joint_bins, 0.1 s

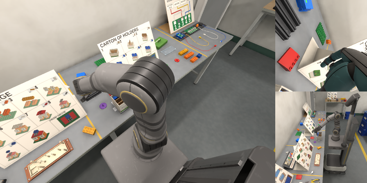R joints 20 0 38 131 -62 51 68, 412 -23 944, -15 -49 -86, 95 -31 0, 43, tips 13 2 105, 13 77 105, 5 36 62. Torso joints 506. Base. Head -40 55. Camera -6 113 1467, 44 -37 -82, -64 -77 0

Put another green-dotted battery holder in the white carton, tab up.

128 134 126 125 110 114 122 135 128 128 128 128 128 128 128 128 128 128 128 128 128 128 128
